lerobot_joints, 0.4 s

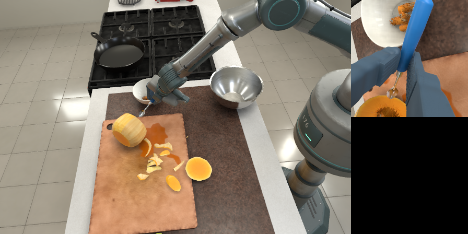R joints 8 58 79 -50 28 -21, 757 -193 1017, 32 -40 -86, -73 48 -50, 14. Torso joints 375. Camera 693 546 1792, -1 -63 -77, -100 8 -4
{"j1.pos": 8.1, "j2.pos": 58.2, "j3.pos": 79.1, "j4.pos": -49.6, "j5.pos": 27.8, "j6.pos": -20.7, "grip.pos": 16, "t1.pos": 375.5}

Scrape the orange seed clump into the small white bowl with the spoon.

{"j1.pos": 8.0, "j2.pos": 58.4, "j3.pos": 79.0, "j4.pos": -49.7, "j5.pos": 27.8, "j6.pos": -20.5, "grip.pos": 0, "t1.pos": 375.4}
